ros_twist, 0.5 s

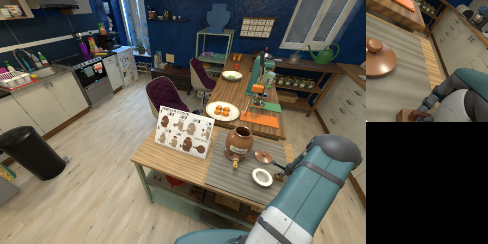R 475 -432 912, 8 6 -99, 56 -83 0, 0, tips 14 40 123, 20 56 125, 6 44 66. Base. Camera 25 172 1724, 76 0 -65, 0 -100 0

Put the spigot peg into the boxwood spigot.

twist: {linear: {x: 0.007, y: 0.056, z: 0.115}, angular: {x: 0.00, y: -0.01, z: 0.08}}
gripper: {position: 0.000}
thumb: {thumb_x: 0.003, thumb_y: 0.001, thumb_z: 0.000}
index: {index_x: 0.000, index_y: 0.000, index_z: 0.000}
middle: {middle_x: 0.000, middle_y: 0.002, middle_z: -0.004}
cmd_vel: {linear: {x: 0.000, y: 0.000}, angular: {z: 0.000}}
